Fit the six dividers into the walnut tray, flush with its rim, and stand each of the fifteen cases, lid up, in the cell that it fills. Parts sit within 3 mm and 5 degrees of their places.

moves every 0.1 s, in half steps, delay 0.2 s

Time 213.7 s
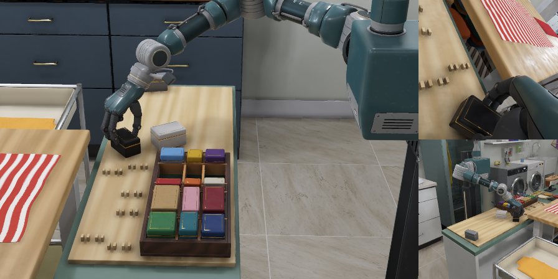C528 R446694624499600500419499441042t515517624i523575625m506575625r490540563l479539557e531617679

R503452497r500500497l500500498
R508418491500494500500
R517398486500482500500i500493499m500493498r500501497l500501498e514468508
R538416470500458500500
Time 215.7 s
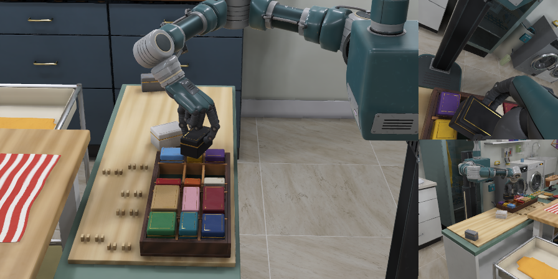C528 R495673586499600499592501462042t515517624i524574625m507574625r490543556l478541551e518619659

R531542477500466500500e487522468
R514532491500484500500
R506512497
hold
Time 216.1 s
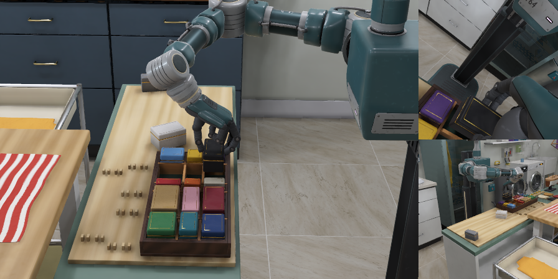C528 R504678579499600500600501497042t515517624i524574625m507574625r490543556l478541551e513621648

hold
R503508497499502499500
R504516499497502500500
R503518500
R503516500
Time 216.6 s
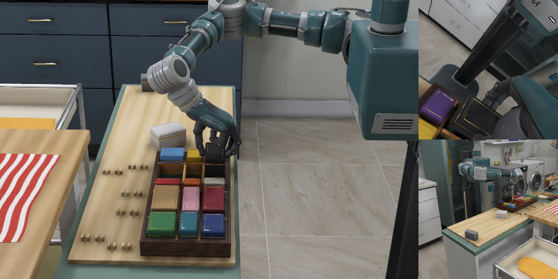C528 R504680579500600499600500498042t515517624i524574625m507574625r490543556l478541551e513622648

R501518499
R501518499
R501522499
R503528497
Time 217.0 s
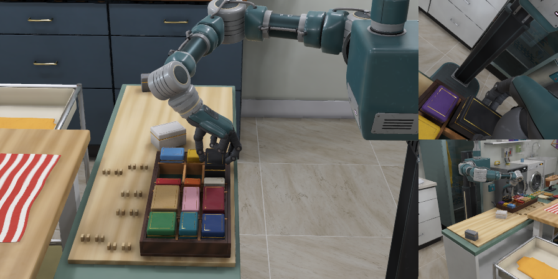C528 R504684579500600498600500497042t515517624i524574625m507574625r490543556l478541551e513625648

R503526497
R503520497
R501512499e499504496
R501508499e499500496
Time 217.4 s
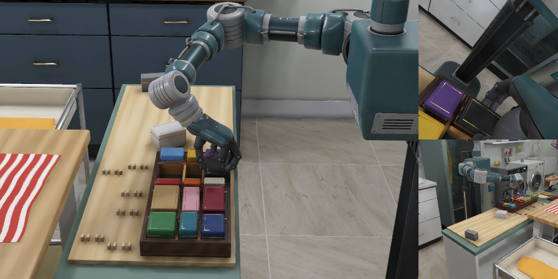C528 R504690579500600498600500497042t515517624i524574625m507574625r490543556l478541551e513628648

Re500496500
hold
R501502499
hold
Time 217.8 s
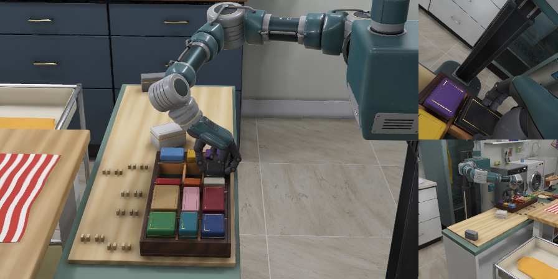C528 R504691579500600498600500497042t515517624i524574625m507574625r490543556l478541551e513628647

Rt501512498i499495499m499495499
R501504499t500504500i500498500m500498500
Rt500499500i500501500m500501500
R501504499t500499500i500501500
Rt500498500i500502500m500502500
R501494499t500498500i500502500m500502500
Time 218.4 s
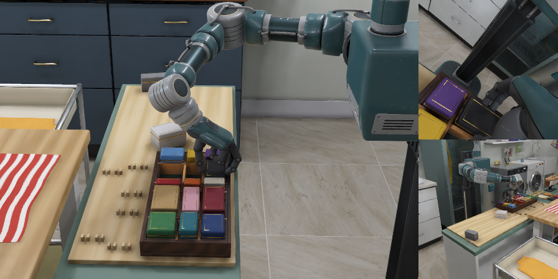C528 R504691579500600498600500497045t515515625i524575625m507575625r490543556l478541551e513628647

R503480500500502500500t500495500i500507500m500506500r500499501l500499501
R496452510500508500500t500491500i500511500m500511500r500499502l501498503
R486432526500516500500t500490500i500512500m500512500r500498506l501498505
R468446561500534500500r500499504l500499503e526472565
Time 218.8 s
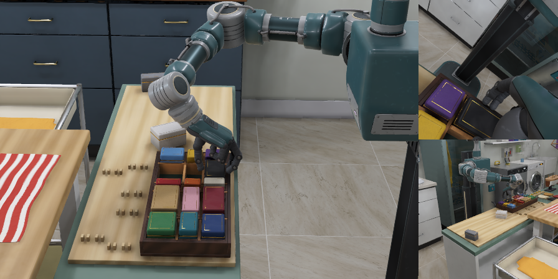C528 R504689580500600498600500496054t515511625i524580625m507580625r490543556l478541552e513628648

R448472592500552500500t500497500r500497504l500500502e540482587
R439492611501562499500r500499505l500500502e549500593
R437498612501564499500
R439500611501564499500r500501503e550502572
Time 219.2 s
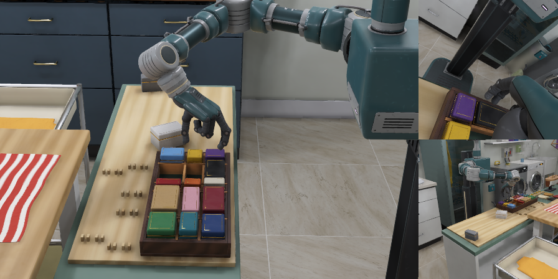C528 R496680595499600498595500468072t515503625i524590625m507590625r490540562l478539556e518622661

R440502609500564500500l501500502e549498562
R439500611501564501500e546500553
R443506604503560500500
R459528572500542500500l500500501
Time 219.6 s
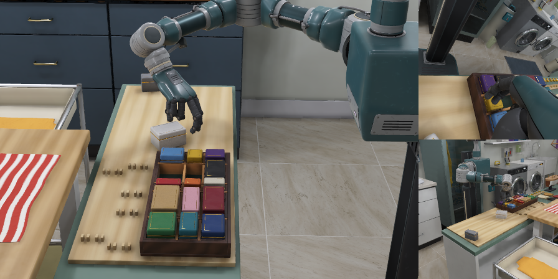C528 R482680619500600498569499428072t515503625i524590625m507590625r490540566l479539558e529623676

R480548537500522500500
R494536511501508501500
hold
hold
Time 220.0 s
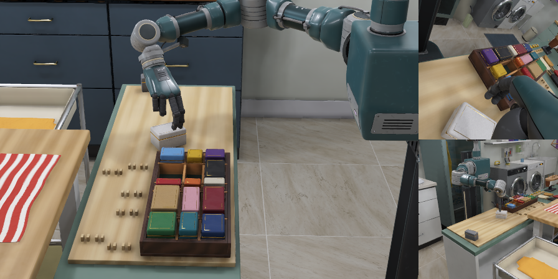C528 R475686633500600498547498412072t515503625i524590625m507590625r490540566l479539559e534626682

hold
R500516497t500502500i500497500m500497500
R497530497503498500500t500504500i500495500m500495500
R499532499503496500500i500495500m500495500
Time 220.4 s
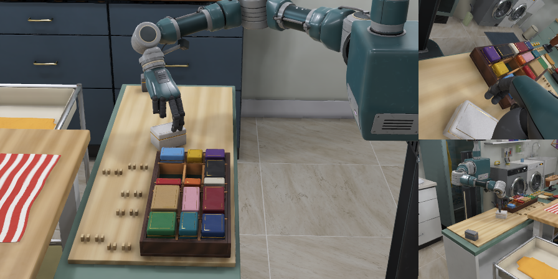C528 R475687633500600499547499412072t515503625i524590625m507590625r490540566l479539559e534627682

R500524497t500504500i500495500m500495500
R503514497t500504500i500495500m500495500e494500494
Rt500504500i500495500m500495500e497498497
Rt500504500i500495500m500495500
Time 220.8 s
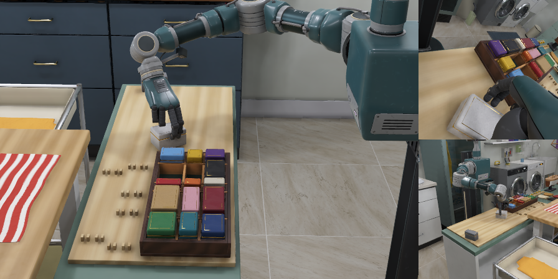C528 R474693633500600500548500413061t515508625i524583625m507583625r490540566l479539559e533630681

Rt500499500i500495500m500495500
Rt500500499i500499500m500499500
Rt500507500i499499500m500498500r500500499l500500499
Rt501514499i499497500m500497499r500500497l500500497
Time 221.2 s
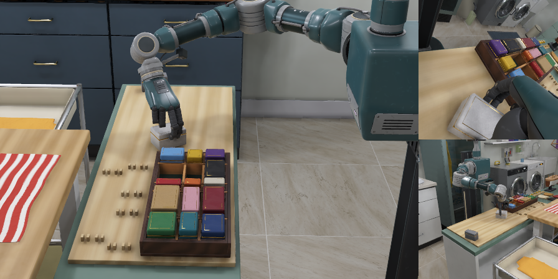C528 R474694633500600500548500413055t515508625i524578625m507578625r490540566l479539559e533629681

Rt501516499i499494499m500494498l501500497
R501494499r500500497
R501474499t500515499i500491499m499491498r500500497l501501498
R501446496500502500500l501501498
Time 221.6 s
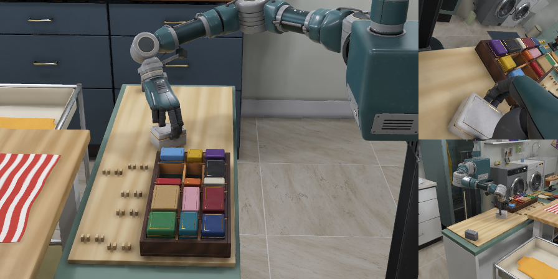C528 R474694633500600500548500413052t515511624i523579625m507579625r490540563l479539557e533629681

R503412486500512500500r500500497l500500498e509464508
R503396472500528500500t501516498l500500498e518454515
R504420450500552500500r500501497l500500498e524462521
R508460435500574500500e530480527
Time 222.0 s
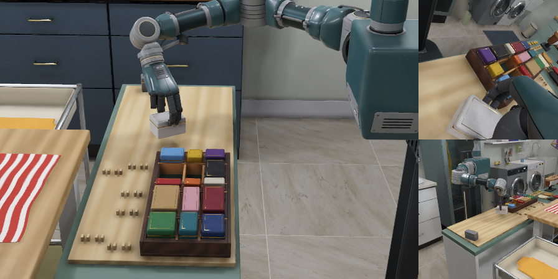C528 R474680632500600500543500410052t515511625i524578625m506578625r490540560l479540554e534625682

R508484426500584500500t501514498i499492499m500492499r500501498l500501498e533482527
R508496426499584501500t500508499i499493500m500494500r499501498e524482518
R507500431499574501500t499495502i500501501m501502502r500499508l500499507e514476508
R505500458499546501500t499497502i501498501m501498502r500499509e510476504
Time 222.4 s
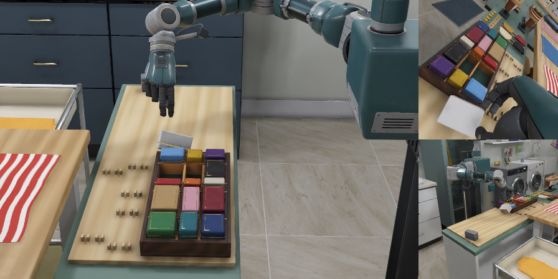C528 R475672618500600501491501400026t516528622i523569624m506568623r490541557l479541552e540618687

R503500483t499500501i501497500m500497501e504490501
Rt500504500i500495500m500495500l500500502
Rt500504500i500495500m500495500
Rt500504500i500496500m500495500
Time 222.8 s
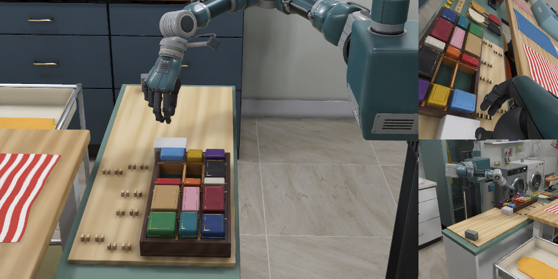C528 R475672611500600500464500407023t515527624i524565625m506565625r490540566l479539559e542614688

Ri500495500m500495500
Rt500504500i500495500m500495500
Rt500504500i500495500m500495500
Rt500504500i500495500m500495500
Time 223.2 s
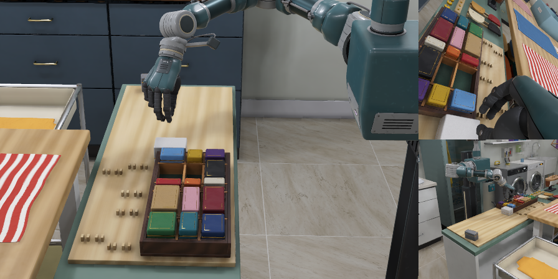C528 R475672611500600500464500407013t515531624i524559625m506559625r490540566l478539559e542614688

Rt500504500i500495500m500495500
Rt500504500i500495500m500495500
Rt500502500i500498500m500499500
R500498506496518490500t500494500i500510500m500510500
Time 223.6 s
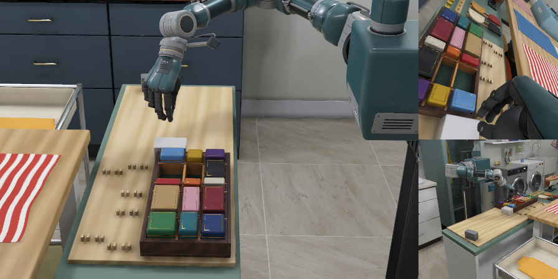C528 R475672611500600500464500407001t515537624i524553626m506552626r490540566l478539559e542614688

R499500518487544476500t500488500i501517501m500516500
R497500528479560468500t500484500i500518500m500519500
R499502530474566466500t500483500i500518499m500518500e533504524
R500502531472566469500t500482500i499518499m500518500
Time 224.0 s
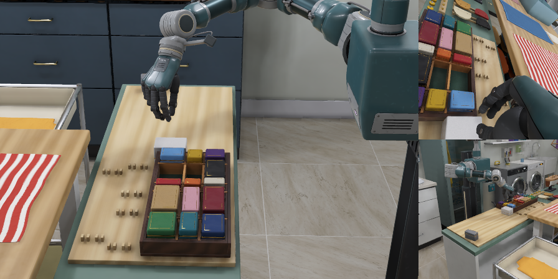C528 R475672613510599493446499416020t515529624i524564626m506564625r490540566l478539559e543614689

R502502530467566473500t500482500i500518500m500518500
R503508531465566479500t500482500i500518500m500517500
R504516532462566482500t500482500i500517500m500517500
R507534530462564488500t500486500m500513500e558520529
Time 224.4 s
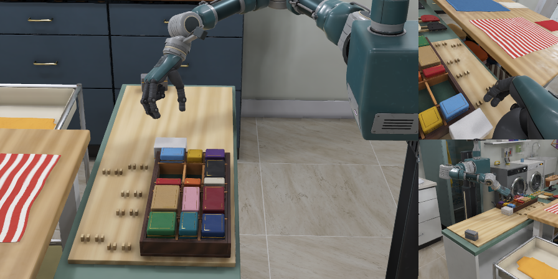C528 R475672619520590462413499451065t515507624i524587626m506588626r490540566l478539559e551616695

R509558528462562493500i500506499e552520524
R509564517470546496500e533522515
R507560507483526497500e507526504
R503542500494510500500e497520500
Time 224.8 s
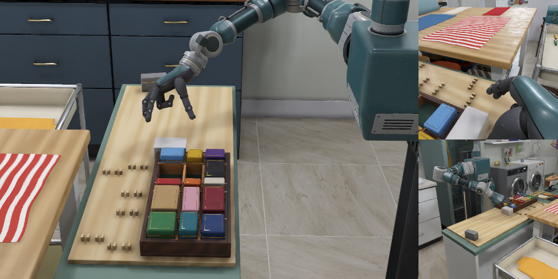C528 R476681625503574433400499495096t515490624i524602625m507603626r490540566l478539559e563621701

R503520497
hold
hold
R503498497500500500500
